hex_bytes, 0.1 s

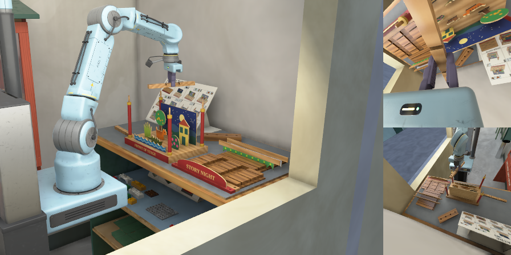R -84 282 1635, 0 100 1, -44 -1 90, 19. Camera 603, 0 28 96, 100 -1 0

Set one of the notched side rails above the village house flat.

7A870980F7F9809739FFF
